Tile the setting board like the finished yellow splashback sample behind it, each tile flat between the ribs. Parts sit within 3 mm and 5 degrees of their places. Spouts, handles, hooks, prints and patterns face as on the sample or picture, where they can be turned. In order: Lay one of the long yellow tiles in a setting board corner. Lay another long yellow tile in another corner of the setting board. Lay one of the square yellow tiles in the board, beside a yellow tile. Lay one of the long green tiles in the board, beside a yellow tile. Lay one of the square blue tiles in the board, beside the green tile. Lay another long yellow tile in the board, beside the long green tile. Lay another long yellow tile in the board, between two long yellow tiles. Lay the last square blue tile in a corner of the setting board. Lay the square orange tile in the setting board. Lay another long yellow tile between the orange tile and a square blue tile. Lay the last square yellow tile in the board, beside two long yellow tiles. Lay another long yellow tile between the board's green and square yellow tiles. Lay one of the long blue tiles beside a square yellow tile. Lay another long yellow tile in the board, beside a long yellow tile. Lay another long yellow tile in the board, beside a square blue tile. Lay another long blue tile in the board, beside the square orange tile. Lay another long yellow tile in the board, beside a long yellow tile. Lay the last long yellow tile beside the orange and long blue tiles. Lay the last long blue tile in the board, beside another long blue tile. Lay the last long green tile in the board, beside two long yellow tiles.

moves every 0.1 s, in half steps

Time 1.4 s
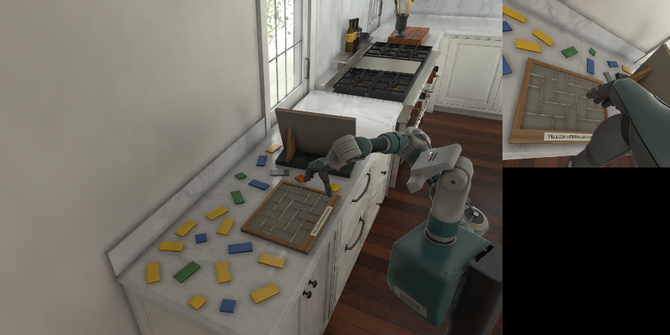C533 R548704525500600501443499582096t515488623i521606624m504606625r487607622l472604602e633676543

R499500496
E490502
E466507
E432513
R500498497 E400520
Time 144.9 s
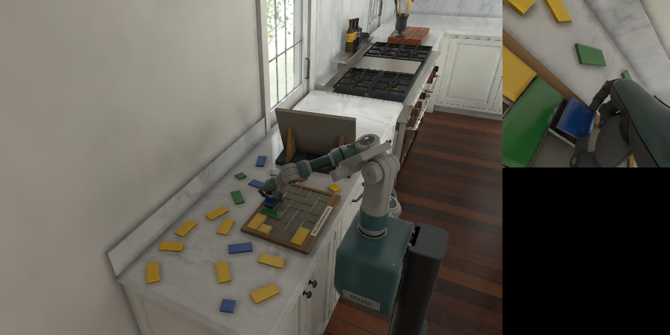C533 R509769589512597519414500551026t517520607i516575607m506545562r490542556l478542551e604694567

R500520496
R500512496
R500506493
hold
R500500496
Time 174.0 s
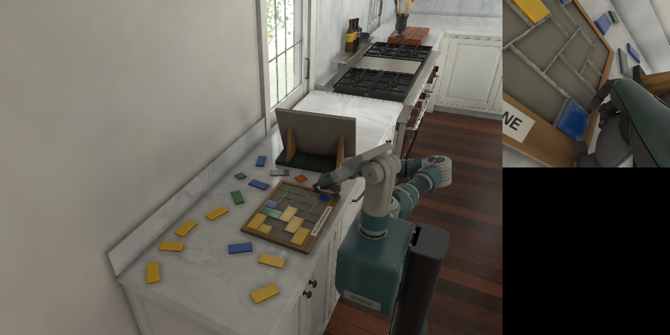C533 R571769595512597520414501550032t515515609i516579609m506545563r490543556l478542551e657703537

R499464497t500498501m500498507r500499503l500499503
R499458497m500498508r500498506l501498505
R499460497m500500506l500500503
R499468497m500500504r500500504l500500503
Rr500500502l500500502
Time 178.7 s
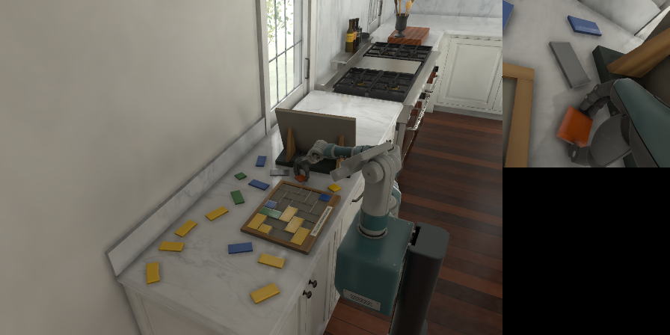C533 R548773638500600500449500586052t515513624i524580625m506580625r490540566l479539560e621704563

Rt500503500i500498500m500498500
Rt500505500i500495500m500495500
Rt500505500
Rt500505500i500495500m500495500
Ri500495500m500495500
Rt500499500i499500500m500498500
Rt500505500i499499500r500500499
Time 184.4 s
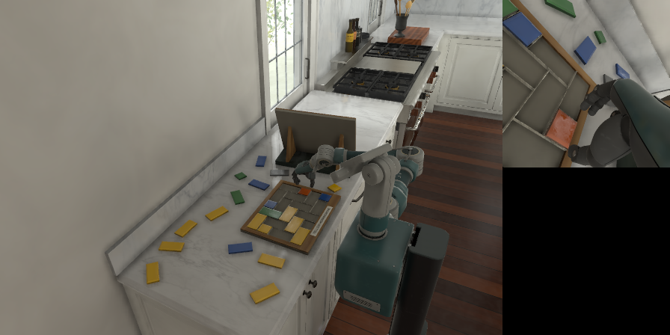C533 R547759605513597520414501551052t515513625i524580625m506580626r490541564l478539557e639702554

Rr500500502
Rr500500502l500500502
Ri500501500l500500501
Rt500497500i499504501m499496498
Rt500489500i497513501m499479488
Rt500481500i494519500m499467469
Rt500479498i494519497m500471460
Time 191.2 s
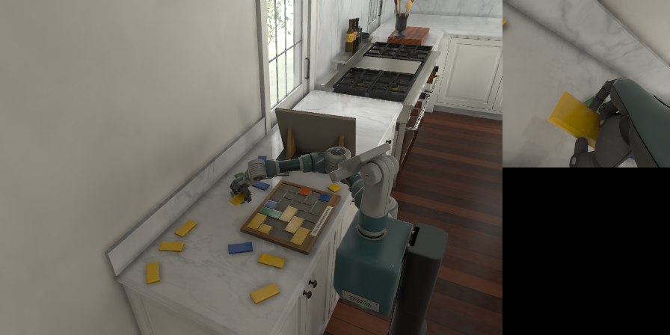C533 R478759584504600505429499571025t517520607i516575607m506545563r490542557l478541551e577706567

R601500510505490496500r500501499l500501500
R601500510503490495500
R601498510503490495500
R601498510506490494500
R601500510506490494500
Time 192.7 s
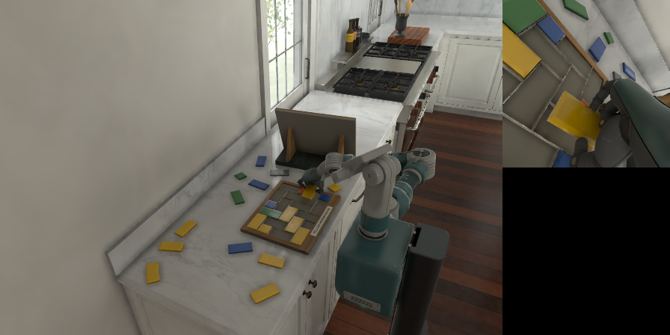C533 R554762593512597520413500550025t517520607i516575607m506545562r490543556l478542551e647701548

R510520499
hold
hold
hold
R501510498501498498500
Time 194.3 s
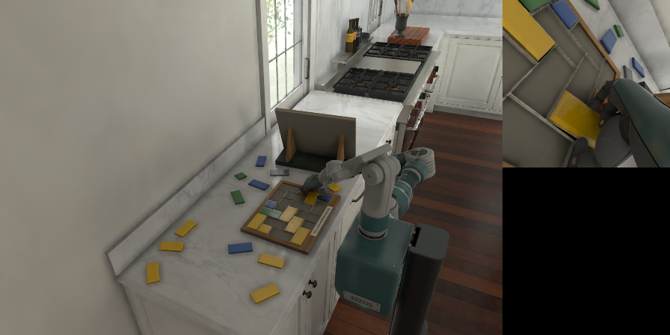C533 R555771594513597521413501549025t517520607i516575607m506545562r490543556l478542551e646701548

R499496497t500499500i500501500
R499494497t499499500
R499494497t499498501i500502500
R502492497t499498501i499502500
R502488497t500496503i499503503m500500501r500500501
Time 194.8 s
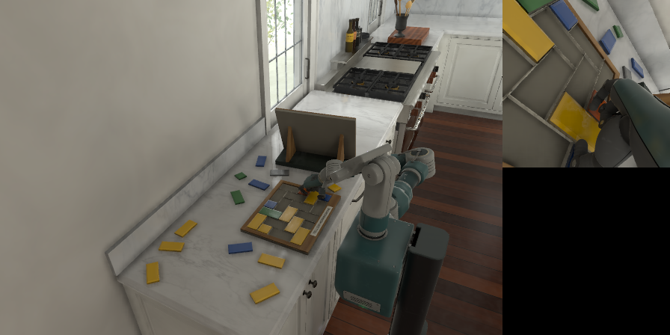C533 R555770594513597521413501549029t516517608i516578608m506545562r490543556l478542551e647701548

R501476498t500497502m500499505r500498503l500500503
R504466500499502502500t500498501m500499506r500498506l501498505
R518458509496508502500m500500506r500500504l501497506
R535456519494516506500m500500506r500500503
R550468530491524506500m500499505r500500502l500500502e529504475
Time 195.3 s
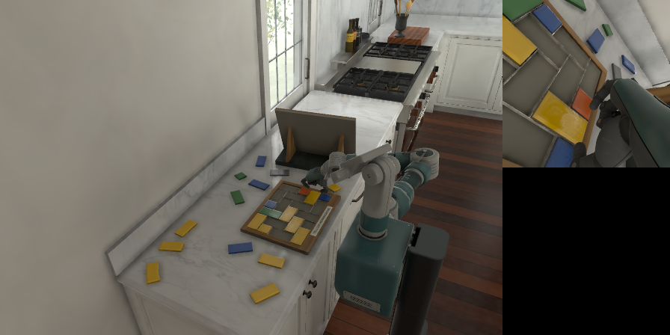C533 R559761596512598518416500554033t516514609i515580610m506544570r490541562l479539557e650700545

R559484538489528510500r500500502l500500502
R561496539489530510500m500500502r500500502
R561500539489532510500r500500502
R561498539489532510500
R562500540491530511500r500499501
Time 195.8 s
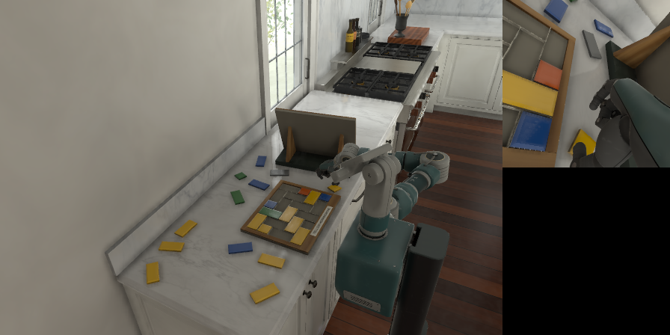C533 R575760606507600506434500575033t516514609i515580610m506544574r490541565l478539559e656700539

R558506535493528512500r500499501e515506483
R550512530494524510500e509506489
R533522520497516505500e505508496
R515526509499508502500e499504502
R505518503
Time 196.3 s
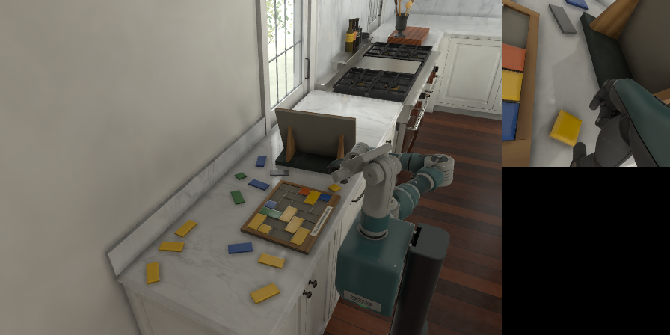C533 R586764614500600500449500586033t516514609i515580610m506544574r490540566l478539559e658701537

R501506498500502500500
hold
hold
R499524502500494500500
R501550505500490500500
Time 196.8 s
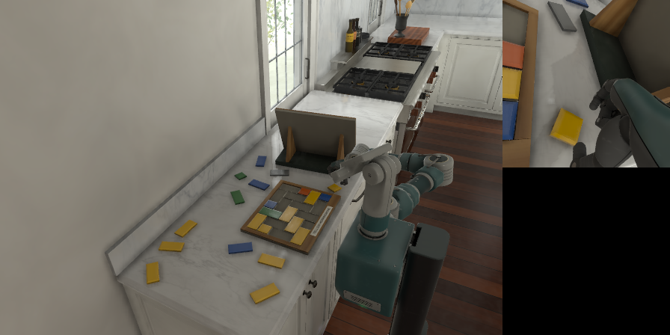C533 R586767614500600500448500586033t516514609i515580610m506544574r490540566l478539559e658701537

R501554505500488500500
R502540504503490499500t500499500
R500526500
R499514497
R499506497
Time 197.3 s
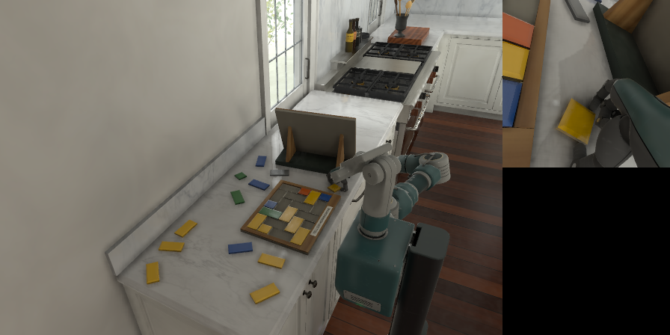C533 R586776615500600501443499582034t515513609i515580610m506544574r490540566l478539559e656701539

hold
hold
Rt501506497i501495497
hold
Ri501496498
Rt500500499i500499500
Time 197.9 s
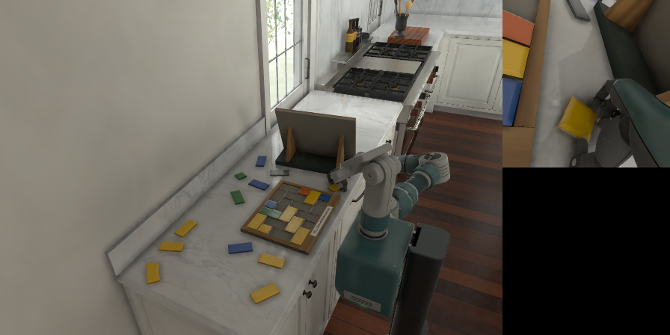C533 R586777615500600500443500582027t516519606i516577607m506544574r490540566l478539559e655701540

Rt500505500i501494499m500500499r500500499l501500499
Rt500510498i501489497m500500497r500500497l501500497
Rt501514497i502486495
Rm500500497r500500497l501500497
R499490497t501514496i502486495m500500497r500500497
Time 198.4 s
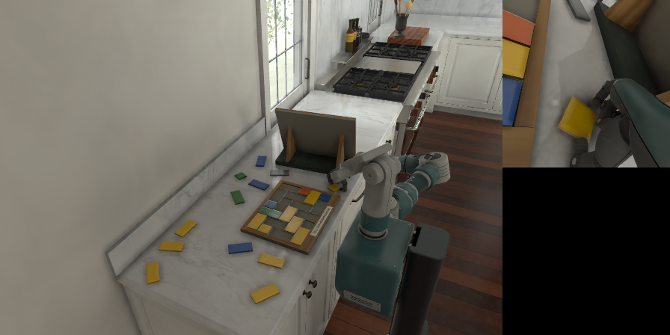C533 R586777615500600500443500582025t516520607i516575607m506544571r490540562l479539556e656701540

R499474497m500500497l500500498
R497454493m500500497r500500497l500500498e508504491
R494434487500504500500e510504487
R485432470502510497500t501514496m500500497r500501497l500501498e510502487
R472442450502520492500
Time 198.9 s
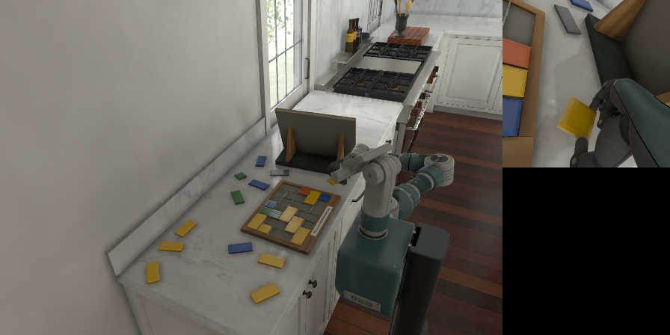C533 R584763611502600502447499585025t517520607i516575607m506544566r491540558l479540553e658701536

R460462434503528490500m500500497
R456484429503534490500r499501499l500501499
R456496426503534490500e477504526
R455500428502534489500m500501499r500501499l500501499e468508537
R456500429502534489500e459506545
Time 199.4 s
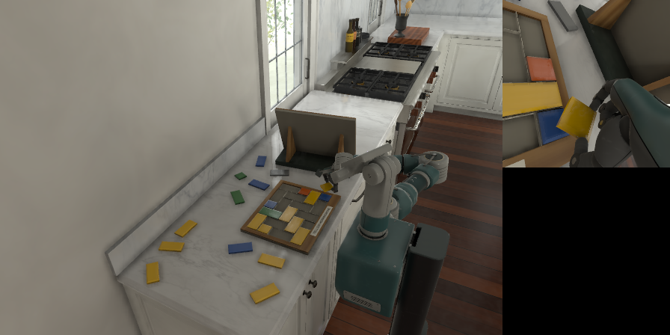C533 R573759593511599504475499597025t517520607i516575607m506544563r490542557l478541551e655701540

R456502426500534488500
R456502426500534488500r499502499
R456502426498534487500
R455502428498534487500
R456500426497534489500
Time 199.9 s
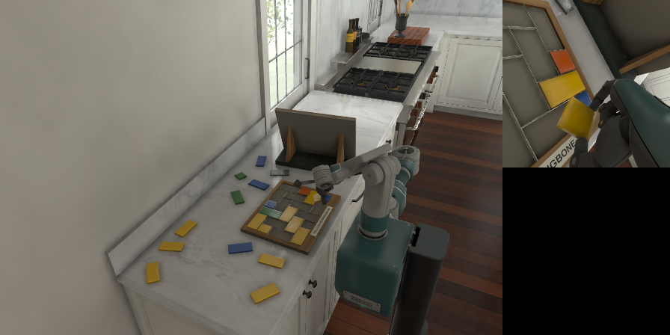C533 R562760574521598500506499600025t517520607i516575607m506545563r490543556l478542551e636702556

R462500435497530489500
R472500450496522491500
R477502460494516494500
R481502465496514495500
R482500468499514495500
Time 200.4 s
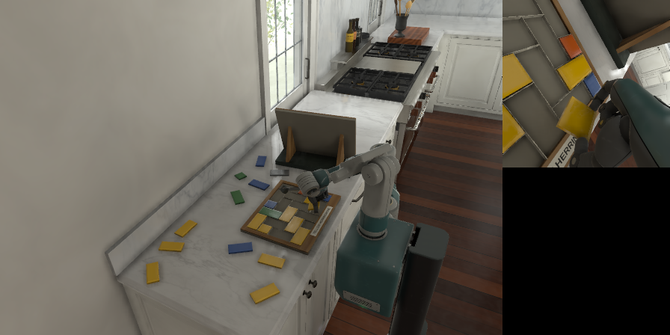C533 R556760563526596493524500597025t517520607i516575607m506545563r490543556l478542551e617704565

R473496456499520495500e423434514
R465498439496528491500e400436514
R460502434496532491500e399452509
R465512439496530491500e407470502
R476520458496520495500e434486497
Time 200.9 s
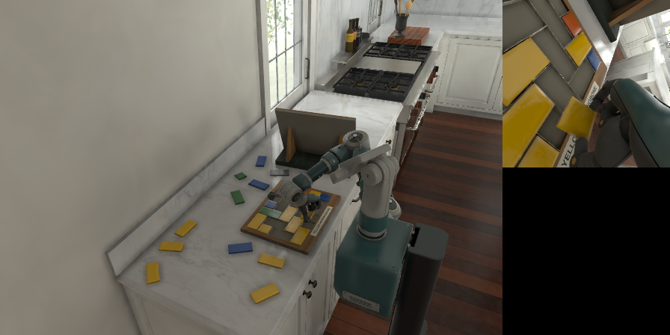C533 R547761548530594485547499588025t517520607i516575607m506545563r490543556l478542551e592690567

R488528474497512498500e463500499
R496522488
hold
hold
hold
R505510499
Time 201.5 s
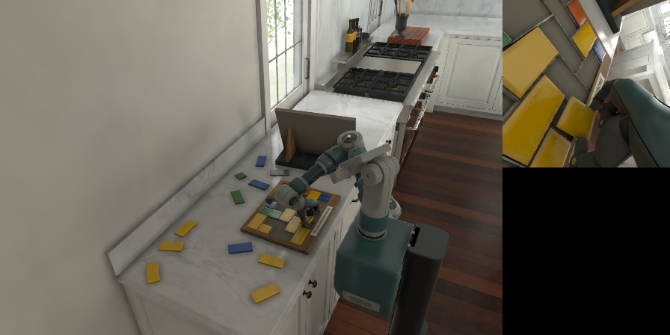C533 R546765547530594482550500587025t517520607i516575607m506545563r490543556l478542551e587690567

R512522500503500499500
R512524500
R505518499
R498512499
R496506500
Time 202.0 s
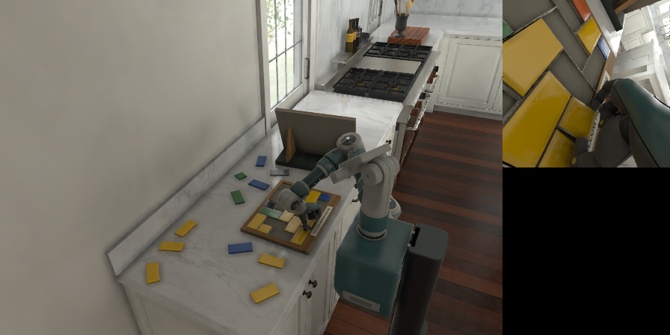C533 R548770547531594483550499587025t517520607i516575607m506545563r490543556l478542551e587692568

hold
R499500497
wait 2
Rt500507498i501492498
R499498497t500499500i500499500
R499496497i500501500
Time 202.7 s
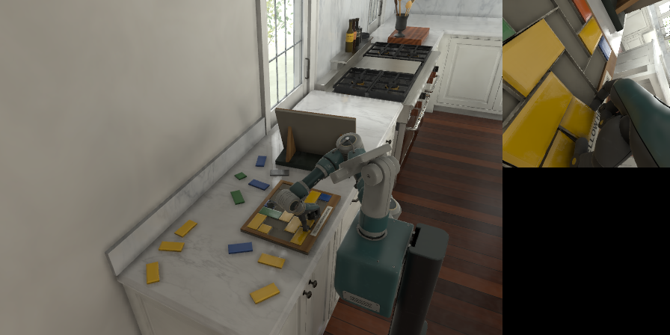C533 R547771547530594484550499587026t516519607i516576608m506545563r490543556l478542551e586692568

R499494497t500498501i500502500
R499492497t500498501i500502500
R501488498t500497502i500502502
R500476496t499497502i499502503m500500501
R498464492501500503500m500499505r500499502l500499501
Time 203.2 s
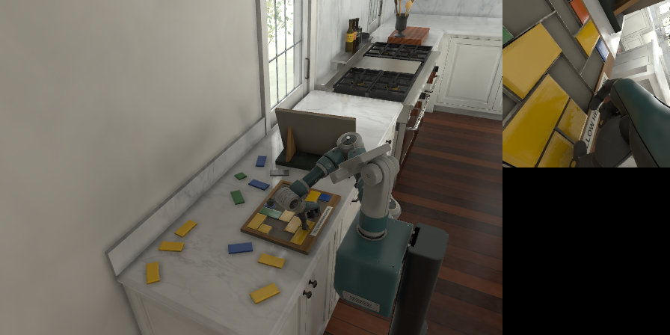C533 R547768547530594483550499587032t516515609i516579610m506545563r490543556l478542551e587691567

R482456475502498504500t499498501m500500506r500498506l501498505e484472495
R465458458505496508500t500499500m500500506r500499504l500499504e458452489
R445470441507496511500m500500506r500499506l501498504e429458483
R434486427506496513500m500499505r500499505l501498503e412462475
R430496423508496514500r500498503l501499503e400460465
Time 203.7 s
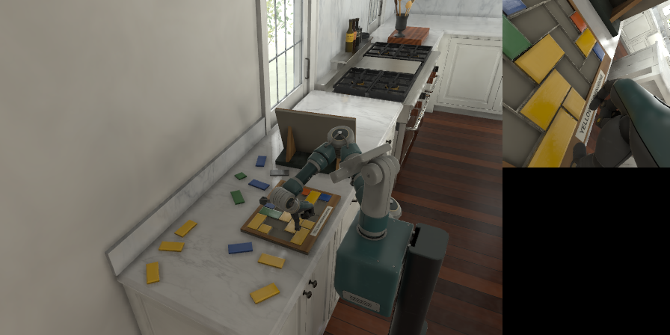C533 R536760536523597488547499588033t516514609i515580611m506544573r490541564l479538557e573682564

R432498424508496514500r500500502
R432496424507496516500
R432498426507496516500r500500501l500501501
R432500424507496516500e415480447
R432502424505496515500e417470433
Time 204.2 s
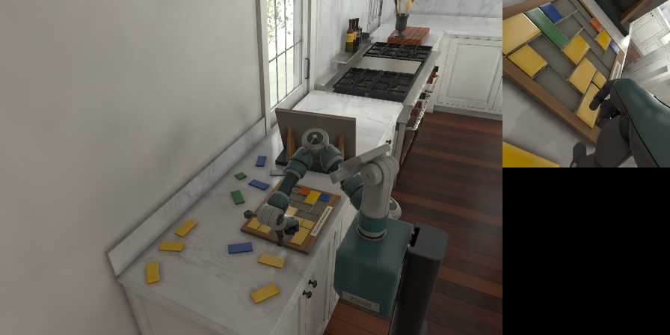C533 R517760517510599496544499590033t516514609i515580611m506543574r490540566l478539559e547676551

R436506431505496515500e428482438
R448514443504496512500
R467524461504498509500
R483528478
R494518491
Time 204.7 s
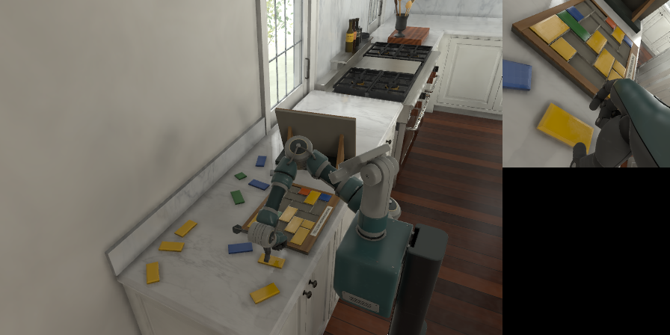C533 R504764504501600500542499591033t516514609i515580611m506543574r490540566l478539559e533677539

R499506497
hold
hold
R503524499499498502500
R503548502499496502500
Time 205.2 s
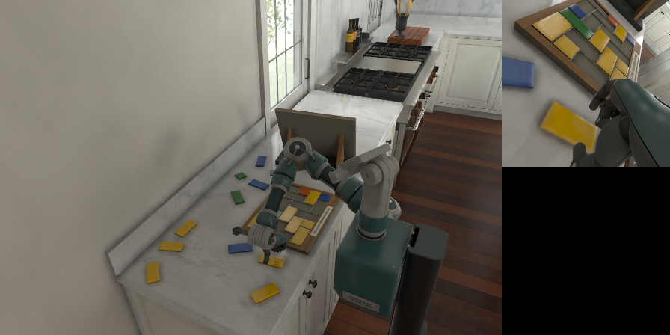C533 R504767505500600500541500591033t516514609i515580611m506543574r490540566l478539559e532678539

R503554502500496500500
R502540501502496501500
R503526499
R503514499
R501508498
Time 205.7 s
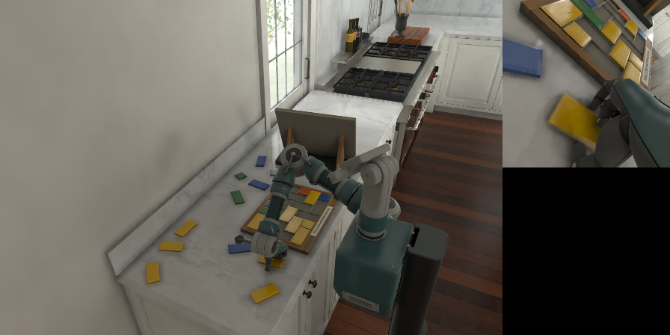C533 R505776505500600500539500592033t516514609i515579610m506543574r490540566l478539559e530684539

hold
hold
Rt501505498i501495498
hold
hold
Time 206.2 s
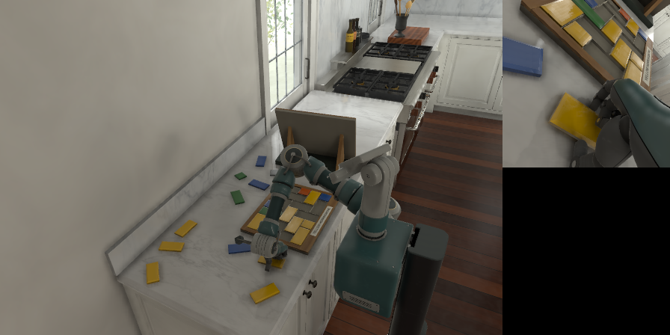C533 R505777506500600500539500592028t516517607i516576608m506543574r490540566l478539559e530684539

Rt500499500i501495500
Rt500505499i501495499m500500499r500500499
Rt500511498i501490497m500500497r500500497l501500497
Rt501516496i502487495
Rm500500497r500500497
R502492497t501515496i502486495m500500497r500500497l501500498
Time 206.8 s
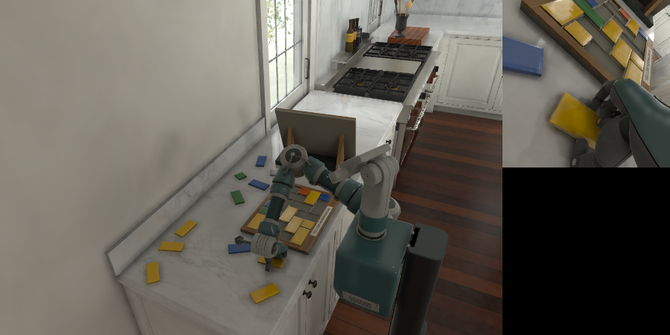C533 R505777505500600500539500592025t516519607i516574607m506543570r490540562l479539556e530684539

R502476497t501515496m500500497l501500498
R502454501m500500497r500500497l500500498
R503436507m500500497l500500498
R504432524499502497500m500500497r500501497l500500498
R507440551498504492500e551460531
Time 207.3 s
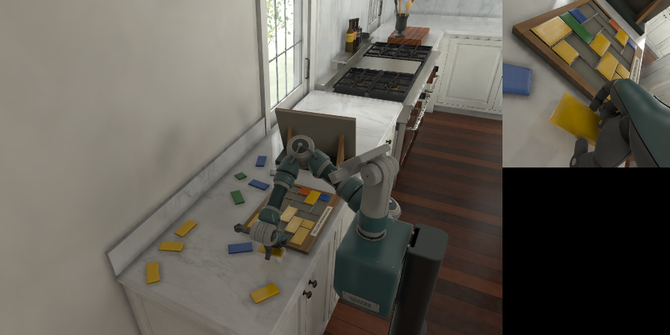C533 R505763509501600500540500592025t516519607i516575607m506544565r490540558l479539553e535677542

R508458572495504490500m500501497r500501498l500501498
R509478585493506489500
R510492592494506487500
R511498593496506488500m500501499r500501499l500501499
R511500591496506488500
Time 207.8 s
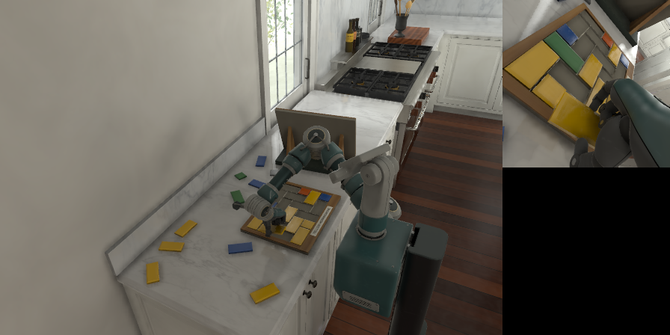C533 R508759533512599493545501589026t516519607i516575607m506545563r490541556l478541551e551675553

R511500591496508488500e541506525
R510504588496506488500r499502499l500501500e533510520
R508510580495506490500e527512517
R507518558497504493500
R505526531499502497500
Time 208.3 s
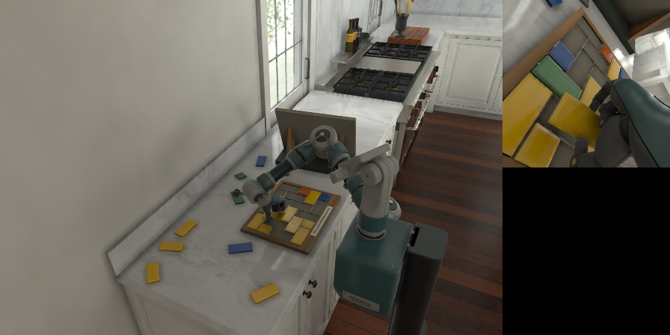C533 R511762554521597488549500587026t516519607i516575607m506545562r490543556l478542551e559678558

R503524511
hold
hold
hold
hold
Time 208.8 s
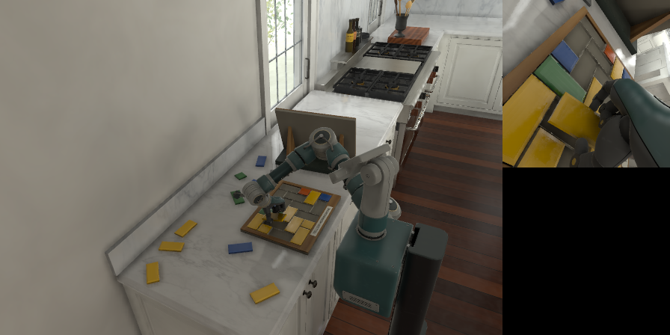C533 R511765555521597488549500587026t516519607i516575607m506545562r490543556l478542551e559680558

R503510495499500497500
R504522493499500495500
R504524493
R500518496
R499512497
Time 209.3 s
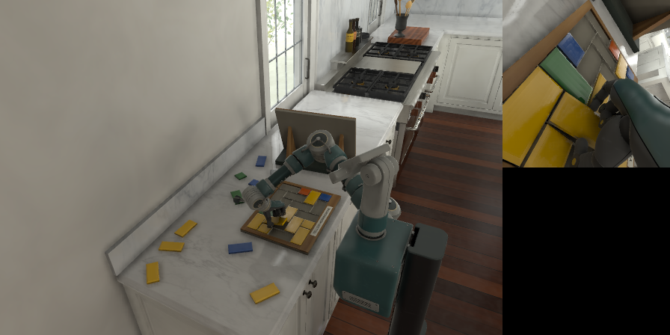C533 R512770554523596487549500587026t516519607i516575607m506545562r490543556l478542551e557682558

R498506499
R498502499
hold
hold
Rt501511497i502489497
R499496497t500504499i500496499
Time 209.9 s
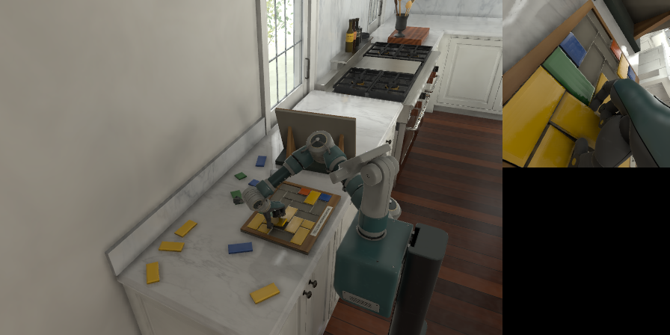C533 R511771554523596487549499587026t516519607i516575607m506545562r490543556l478542551e556683558

R499494497t500499500i500501500
R499494497t499499500i500501500
R501492498t499498501i500501500
R502488497t500497502i500502500
R500474496t500496503i499504503m500500501r500499501l500500501
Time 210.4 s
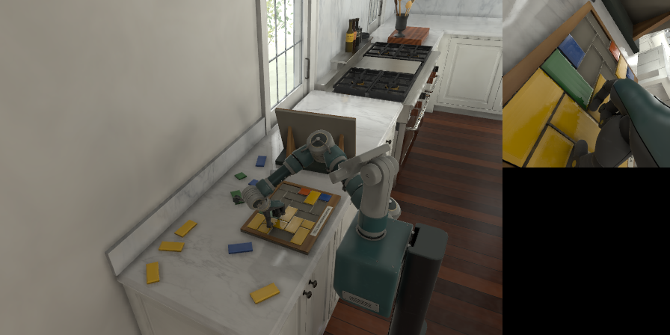C533 R511769554523596487549500587030t516516608i516577608m506545562r490543556l478542551e557682558

R495462492500498500500t500497501m500499505r500498504l501498503
R478454478502490504500m500498507l501497504
R461458460505480508500m500498508r500499506l501499503
R443472444504470512500m500500506l500500502
R433488436505466515500m500500504r500500504l500500502e455484470
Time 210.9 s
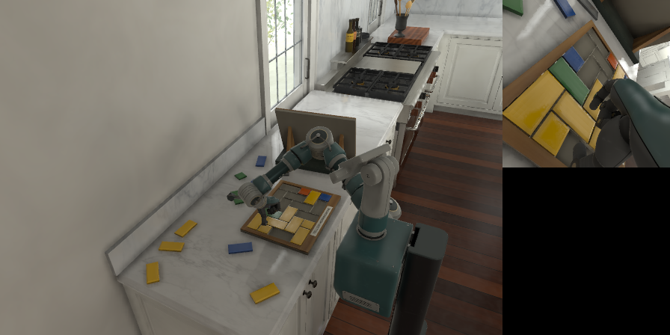C533 R503760547519598492537500593033t516514609i515581611m506543572r490541562l478540555e554677555

R430496434505466515500
R431498433505464515500m500500501r500500502l500500502
R432500435502464515500r500500502l501500502
R433500436501466517500m500500501
R437506441500468516500r500499501l501500501
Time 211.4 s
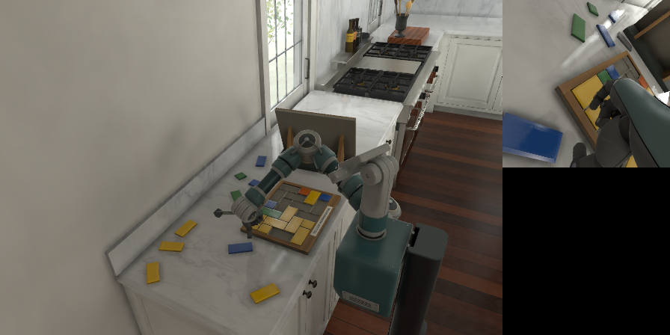C533 R484759531507600500506500600033t516514609i515581611m506543574r490541566l478540558e541675546

R445514448499472513500l500500501
R462524466499482509500
R481530481501490505500l500499501
R494520491
R500506496
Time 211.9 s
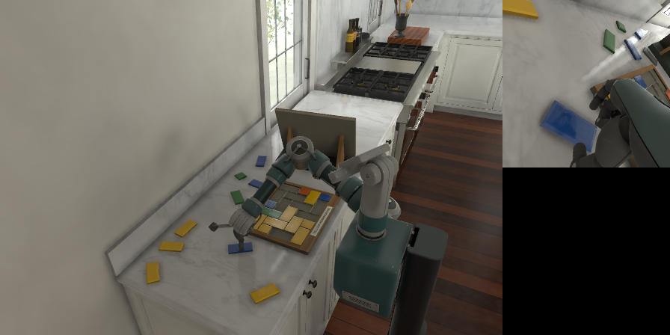C533 R474765523500600500490500600033t516514609i515581611m506543574r490540566l478539560e535679542

hold
hold
R501524503
R500548504
R501554505
